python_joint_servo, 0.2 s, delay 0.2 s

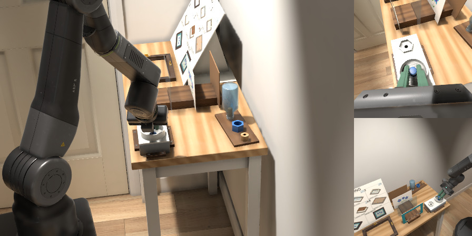R joints -35 32 106 75 23 78, 400 319 76, 23 61 -76, 94 -35 0, 16. Torso joints 420. Base. Camera 114 -1154 989, 21 83 -51, 96 -27 -5
arm.servo_j([-0.608, 0.564, 1.856, 1.317, 0.397, 1.364])
arm.gripper.move(0.016)
torso.move(0.420)
base.move(0.000, 0.000, 0.000)

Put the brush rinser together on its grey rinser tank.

arm.servo_j([-0.609, 0.548, 1.862, 1.302, 0.393, 1.382])
arm.gripper.move(0.032)
